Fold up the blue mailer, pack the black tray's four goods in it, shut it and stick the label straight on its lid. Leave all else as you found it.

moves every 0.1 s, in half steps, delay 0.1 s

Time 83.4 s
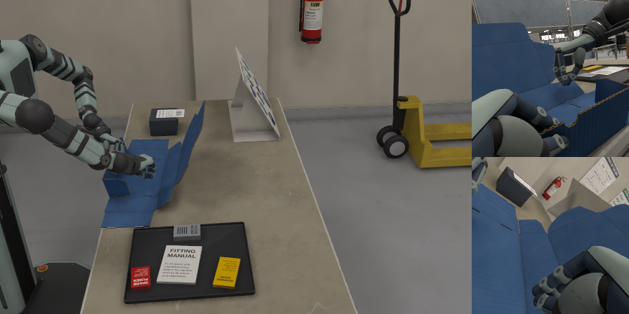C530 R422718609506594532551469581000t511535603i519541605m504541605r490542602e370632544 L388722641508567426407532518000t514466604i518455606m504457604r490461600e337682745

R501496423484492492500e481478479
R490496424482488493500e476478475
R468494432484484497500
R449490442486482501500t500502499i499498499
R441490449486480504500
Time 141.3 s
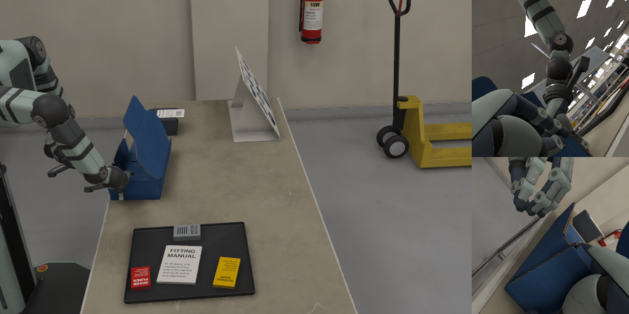C530 R402733605501597523500477597081t512515601i520616587m503623591r486618586e376633555 L380722610562558447456581538000t511464603i519458605m503458605r490458602e324708712

L519500502
hold
hold
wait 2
Li499502499
L504500501
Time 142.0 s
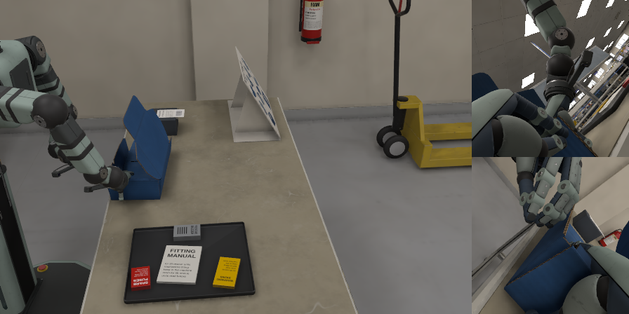C530 R402733605501597523500477597081t512515601i520616587m503623591r486618586e376633555 L383722610562558447456581538000t512464603i519458605m504458605r490458602e326708711

L509500502
L512500502
L512500502
L510500503
L509500502
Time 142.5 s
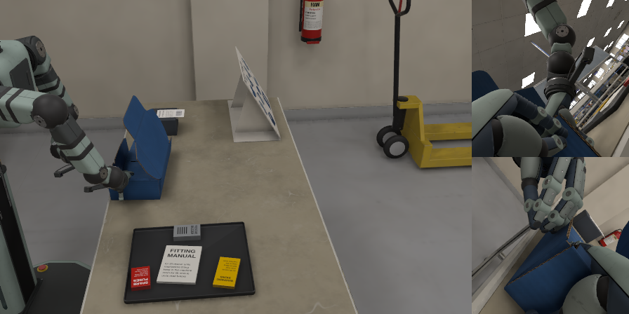C530 R402733605501597523500477597081t512515601i520616587m503623591r486618586e376633555 L385722610562558447456581538000t511464603i519458605m504458605r490458602e328707711

L509500502
L509500502
hold
Li500501500
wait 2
Ri500493507m500488509r502489509
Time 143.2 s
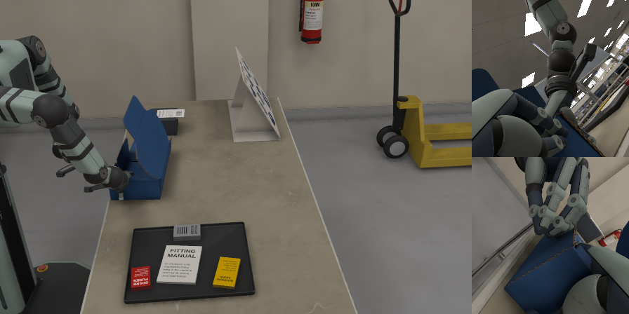C530 R402733605501597523500477597081t512515601i520616587m503623591r486618586e376633555 L387722610562558447456581538000t512464603i519457606m504458605r490458602e329707711

Ri499494506m500484512r503485511 Li499502499
Ri499485511m500483511r502484511
Ri499484510m499482509r500483509
Ri500484509m499482507r499482507
Ri500483507m499481506r499482506
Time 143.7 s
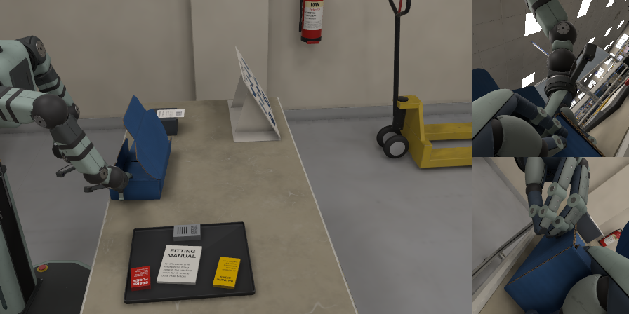C530 R402733605501597523500477597075t513515602i519601598m503604604r488599600e376633555 L387722610562558447456581538000t512464603i518457605m504458605r490459602e329707711

Ri500482506m500481504r500482504
Ri499482504m500481502r500482502
Ri499482502m501481500r501482501
Ri499482501m501484499r501482499
Ri499482499m501485497r502482498
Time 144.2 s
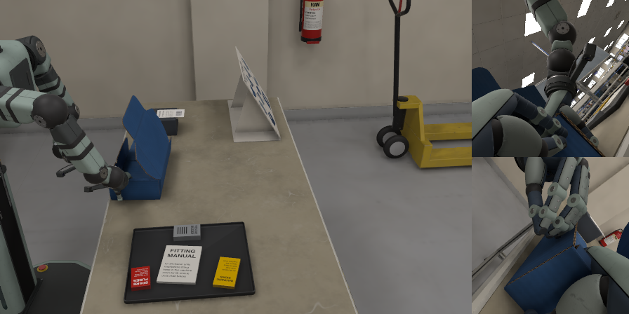C530 R402733605501597523499477597047t513515602i519576607m503573611r488572606e376633555 L387722610562558447456581538000t512464603i518457605m504458605r490459602e329707711

Ri499482498m500484496r502482497 Lm499501500
Ri499482497m500484495r502483496
hold
hold
Lm501501499
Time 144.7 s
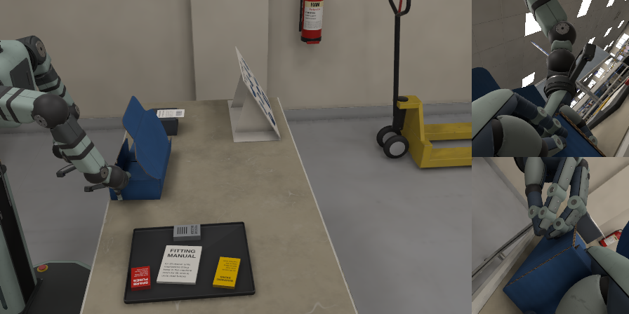C530 R402733605501597523499477597030t513514602i518556606m503556607r490555604e376633555 L387722610562558447456581538000t511464603i518457605m503458605r490459602e329707711

Rt500511499i500501500m500501498r501494498
R494508498500500503500t500505500m500501499r500497499
R495496496499498504500t500499500i500499500m500500501r499500500
R497488497495498503500i500499500m500499501r500499500
R497482500489500501500m500499500r501500500
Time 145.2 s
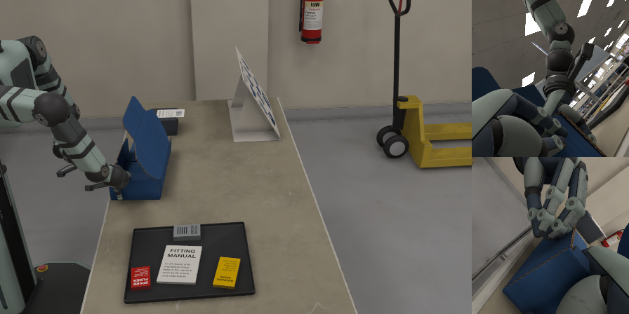C530 R402733605499598521499479598033t513512602i518557606m503558608r489556604e376632555 L387722610562558447456581538000t511464603i518457605m504458605r490459602e329707711

R496478502487500500500t500500499i500500499m500500499
R494480501484500500500t500499500i500501500m500501500r500502499
R497484500482500500500t500494500i500506499m500506499r500506499
R500490500480498499500t500489502i500514499m501512498r500508498
R500494500486500499500t500487502i500515499m501514497r500509499
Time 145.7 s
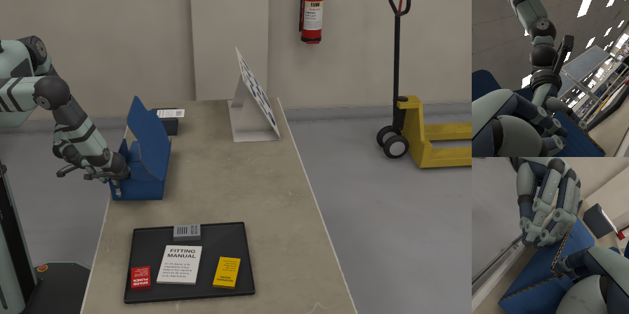C530 R401728605498600507498493600042t513507602i518561605m503562607r490560604e377622560 L387722610562558447456581538000t511464603i518457605m504458605r490458602e329707711

Rt500493501i500509500m501513497r500507499
Rt500500501i500502500m500505499r500509499 Lt500499499
Rt500503500m500499500r500508499
Rt500504500m499497501r499506499
Rt500504500r500501500
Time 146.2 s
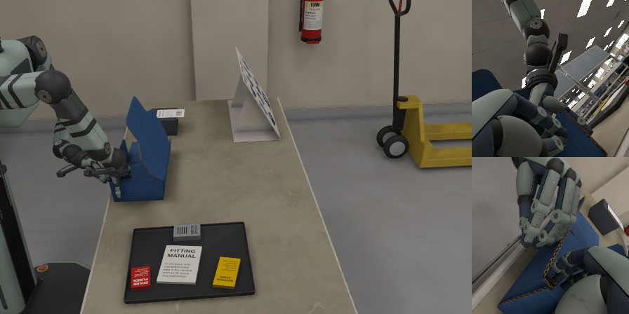C530 R401728604499600503498497600060t513500604i518572605m504573604r490574602e377619563 L387722610562558447456581538000t511464603i518458605m504458605r490458602e329707711

Rt500501500
R500500500496500499500t500504500m500500501r500495501
R501500498488498498500t500507500r500492500
R503500497484498497500t500510500r500490500
R500504497484500497500t500511500r500489500
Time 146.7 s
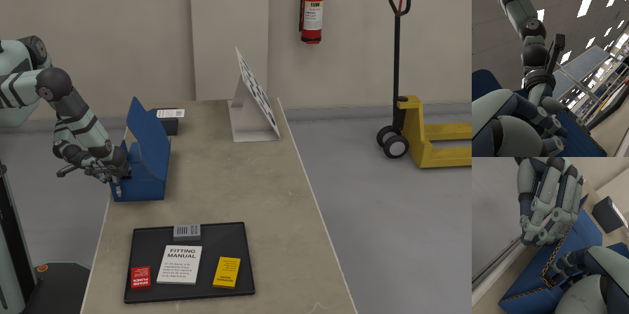C530 R402728604500600498498502600053t513507604i518572605m503573606r490569602e377618565 L387722610562558447456581538000t511464603i518458605m504458605r490458602e329707711

R498508496486500499500t500502500i500498500m500499499r500499500 Lt500498500
R497508495487500500500t500505500i500495500m500497499r500501500
R497508497490500500500t500506499i500493500m500496499r500500499
R498506499r500499500 Lt500498499
Rt500505500i500495500m500496500
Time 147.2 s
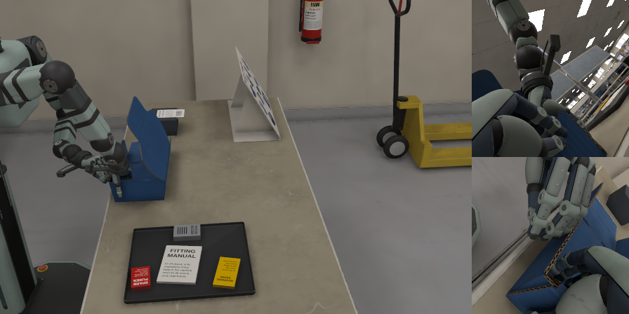C530 R402729602501599486498514599041t513515604i518567605m503569605r490566602e378616571 L387722610562558447456581538000t511464604i518458605m504458605r490458602e329707711

R497502500t500503500r500499500
Rr500498500
Rr500499500
hold
Rr500499500
hold
R499502502502500501500
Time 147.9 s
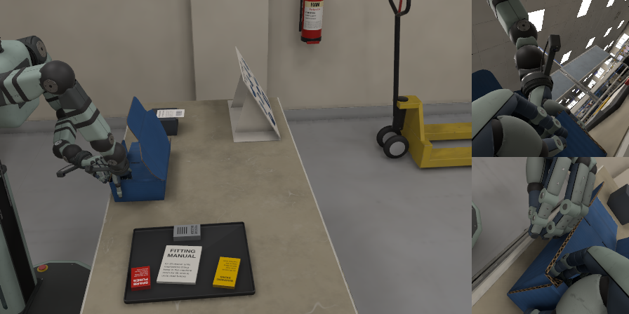C530 R402730602501599486498514599036t513517604i518565605m503567605r490565602e378616571 L387722610562558447456581538000t511464603i518458605m504458605r490458602e329707711

R497500500504500501500
R497500500508500499500
R497500500516500500500t500505500i500495500m500497500 Li500502499
R497498497520500501500t500507499i500494499r500499500
R498498496524500502500t501509499i500494499m500497500
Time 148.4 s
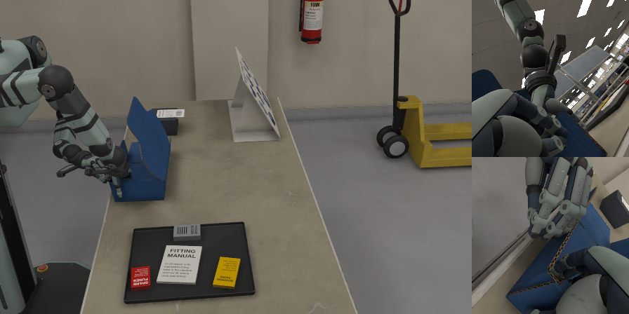C530 R402730602500600495498505600035t512517604i518564605m503565605r490564602e378618568 L387722610562558447456581538000t511464603i518458605m504458605r490458602e329707711

R498498496527500502500t501510498i500494499m500496500r500498500
R498496499528500500500t501511498i500494499
R498496499528500500500t501511498i500493499m500496499r500498500
R500496497528500500500t501511498i499492499m500496499r500498500
R498498499526500500500t501511497i499491498m500495499r500498500
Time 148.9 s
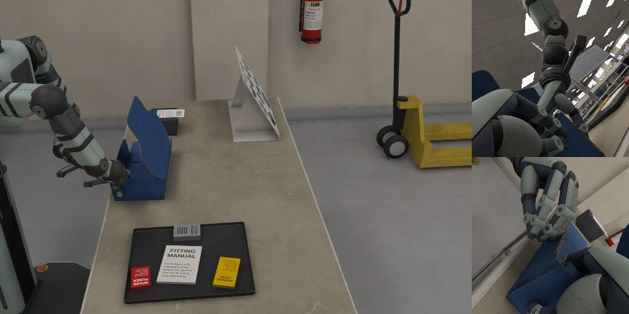C530 R402729601499598520498480598025t513523604i518560605m503561605r490562602e376626555 L387722610562558447456581538000t511464603i519458605m504458605r490458602e329707711

R497498497520500501500t501512497i499490498m500495499r500498500
R498498499513500500500t501513497i500489498m500495499r500497499 Lt500497500
Rt501513496 Li499502500
R497498503t501515496i500488497m500494499
Rt501516494i500487496m500493498r500498500 Lt500498499
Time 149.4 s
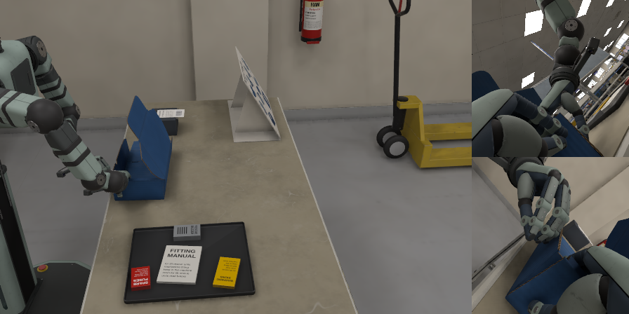C530 R402729601499595532498467595020t513526603i518558605m503559605r490559602e373634549 L387722610562558447456581538000t511464604i518457606m504458605r490458602e329707711

Rt501517494i500486496
Rt502518494i499486496m501493498r500498500 Li500503499
Rt502519493i499485495r500497500
Rt502520493i499484495m501492498
Rt502521492r500497499
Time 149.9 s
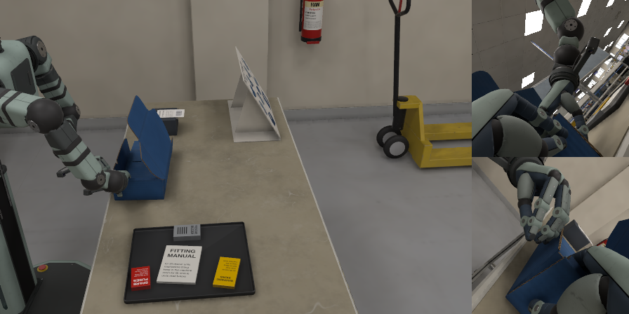C530 R402729601499595532498468595018t513527603i517557605m504557605r489558602e373634549 L387722610562558447456581538000t511464603i519458605m504458605r490458602e329707711

R496496502t502522491i500484494m500492497r500496499
Rt502523490i500483494
hold
R497498503t502525490i499482494m500492497
Rt502525489i499482493
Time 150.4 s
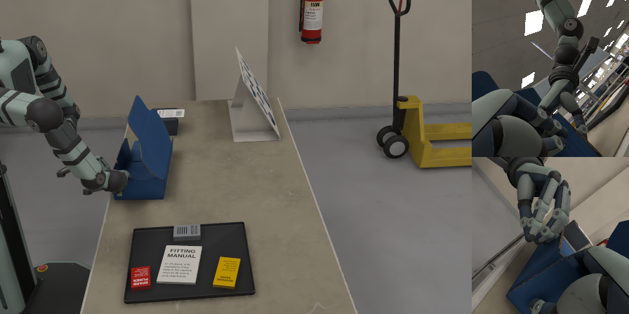C530 R402728601499595532498468595016t513528603i518556605m504556605r489557602e373633549 L387722610562558447456581538000t511464603i519458605m504458605r490458602e329707711

Rt502526488i499481493m500491496r501496499
L504498498
Rt503528487i499480492m501490496 L510498498498498499500
L511500496
Rt503529486i499479491r500496499 L510500498500498500500
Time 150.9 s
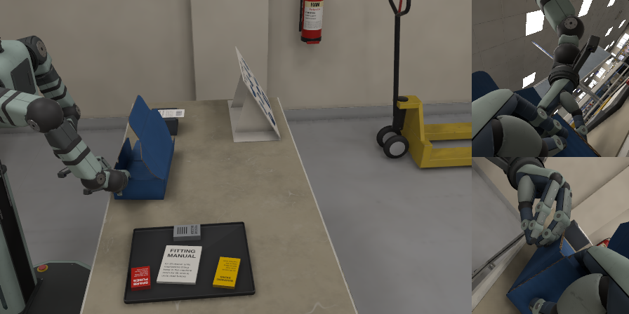C530 R402728601499595532498468595015t513528603i518556605m504556605r490556602e373633550 L388722609562557447456582537000t511464603i519458605m504458605r490459602e329707710

Le498502493
Rt503530484i499478490m500490495r500496499
hold
Rt503531483i498477490m500490496r500495499
Rt503532482m500490496
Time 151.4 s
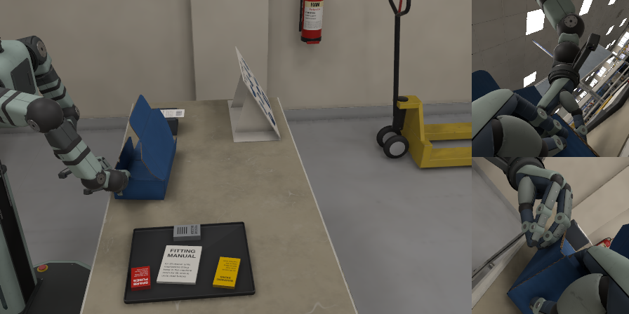C530 R402728601499595532498468595013t514529603i519555605m504555604r490555602e373633550 L389722609563558448456582537000t511464603i519458605m504458605r490461601e329708709

hold
hold
L503498503
Rt503534481i490478489r501496499 L496496505i500502499r499496501
L477490512t500505501i500495501m500494501r499492502
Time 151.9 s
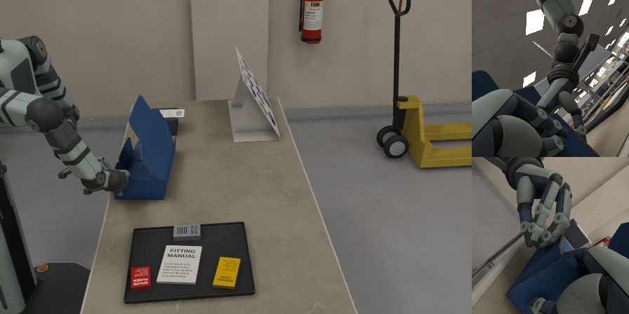C530 R402728601500595532499468595013t514528603i527553605m503554604r489554602e373633549 L389722609563558448456582537000t511464603i519458605m504458605r490461601e329708709

L459480521t500516501i501485501m500488501r498484502
Rt506532482i497476489r501494498 L461462538t500521501i501482501m500478502r500483500
L474446554500500503500i499484499m500485499e487484557
L487444559497500516500m500491499r501491499
L500452557493500528500t501503500r500494500
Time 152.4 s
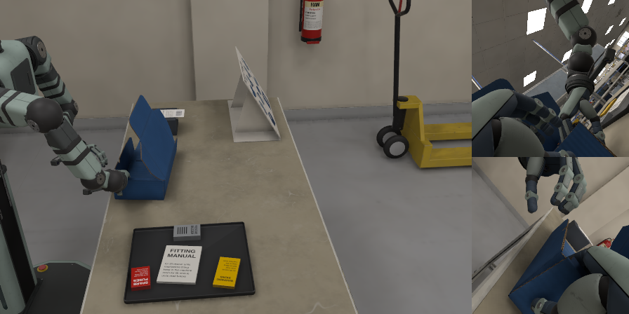C530 R402728601499595532498468595013t512529603i517554605m503554604r490554602e373633550 L381713618561560448453580537032t511483605i519440606m504439606r489441602e325706718

L510468544492500538500
L515484533490500546500t501500500
L518492525491502549500
L521494522491502549500e550452543
L519496521489502551500e555444543
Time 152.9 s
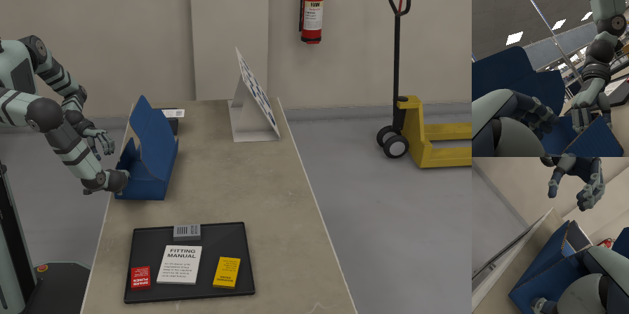C530 R402728601499595532498468595013t512529603i517554605m503554604r490554602e373633550 L384708628533574441425558531035t512485605i518437605m503437605r489437602e332697732

L519498521489500551500e561434542
L521500522491500549500e562428535
L522500521491500552500e555432524
L519502521491500552500
L519502521491500552500
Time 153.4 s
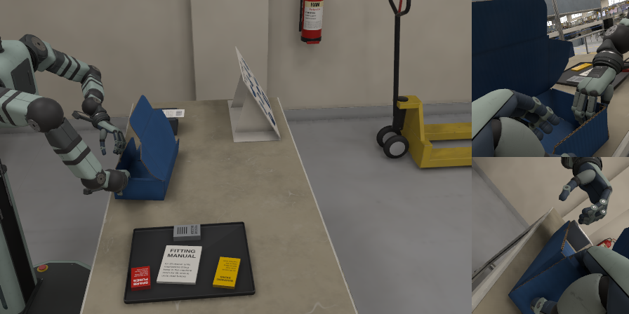C530 R402728601499595532498468595013t512529603i517554605m503554604r490554602e373633550 L390707633498575434406521527035t512485605i518437605m503437605r489437602e347680742

L519502521491502552500
L516502518492502548500
L507500511496500527500
hold
hold
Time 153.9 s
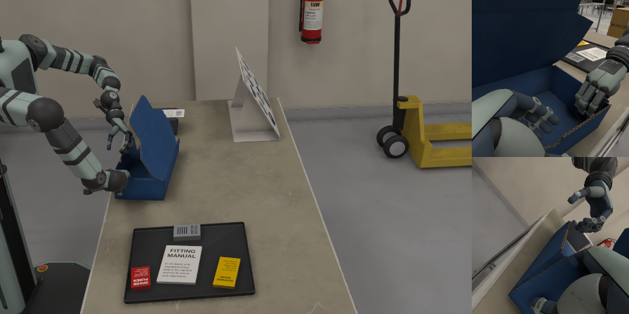C530 R402729601499595532498468595013t512529603i517554605m503554604r490554602e373633550 L393707637472564429405488528035t512485605i518437605m503437605r489437602e354670743

hold
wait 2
L497500497
hold
hold
L502516501499502494500t500499500m500501500r500501500
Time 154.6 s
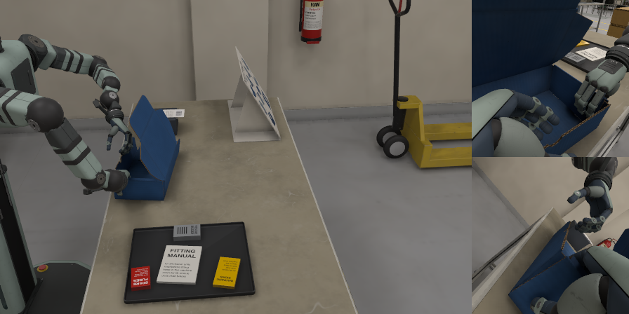C530 R402728601499595532498468595013t512529603i517554605m503554604r490553602e373633550 L393707637472564429405489528035t512485605i518437605m503437605r489437602e354670743

L507534504499504489500t500495500i500504500m500505500r500504500
L509542505499504486500t500494500i500505500r500505500e483528496
L511542506500502484500i500505500m500505500r500505500
L510540503500502484500t500495500i500505500m500505500r500505500
L509538502500504487500t500496500i500505500m500505500r500505500
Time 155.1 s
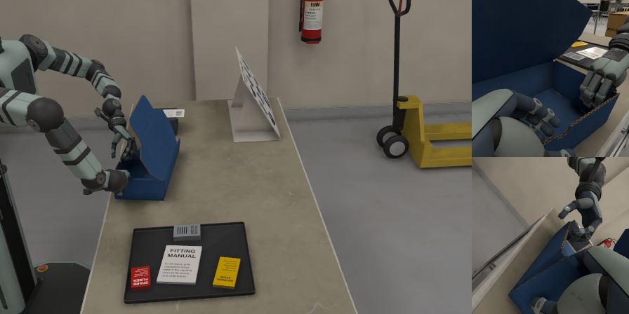C530 R402728601499595532498468595012t512529603i517554605m503554604r490553602e373633550 L395716638476567430405498530025t512480605i518442605m504442605r489441602e351675742

L504524501t500496500i500505500m500505500r500505500
L499508502500500497500t500496500i500505500m500506500r500505500
Rt506531483m501490496r500495498 L499500502t500495500i500505500m500506500r500505500
Lt500495500i500505500m500506500r500505500
Lt500495500i500505500m500506500r500505500
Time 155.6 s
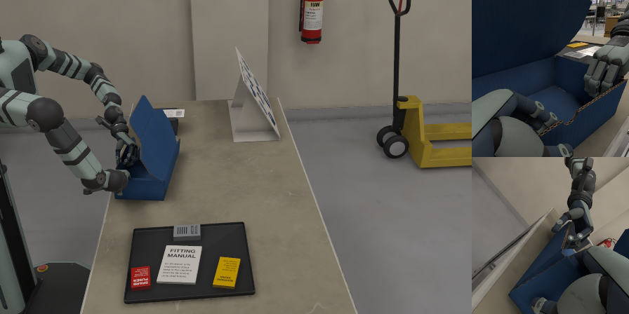C530 R402728601499595532498468595012t512529603i517554605m503554604r490553602e373633550 L397722638479568430405504532011t513474605i518449605m504450606r489449602e350678742

Lt500495500i500506500m500506500r500505500
Lt500495500i500500499m500501500r500505500
Lt500495500i500499499m500500499r500504500
Lt501492497i499507498m500505498r500505500
L497498500t503478489i498517494m501510495r500506500
